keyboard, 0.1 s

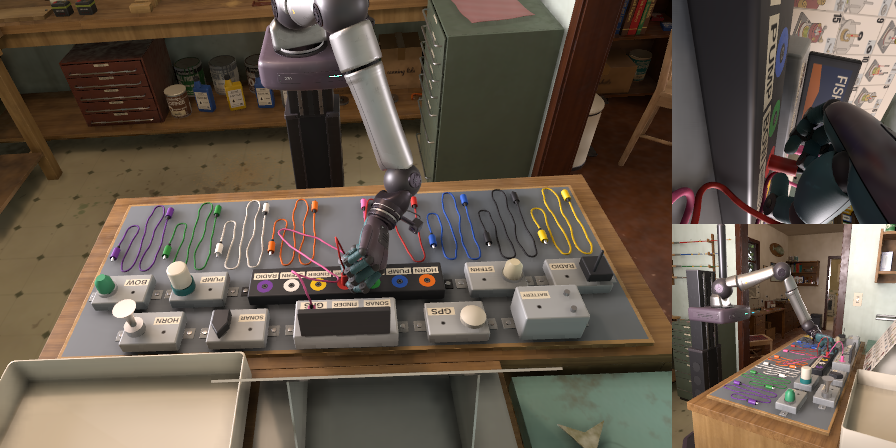R -37 754 646, -81 53 -24, 25 -5 -97, 11, tips 18 29 106, 17 65 107, 7 43 74, -10 41 65, -22 40 58. Base. Camera 1708, -4 68 73, 100 6 0

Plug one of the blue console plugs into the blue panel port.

> d7 r4 w2 l1 z14 thumb -1 -8 2 index -1 8 2
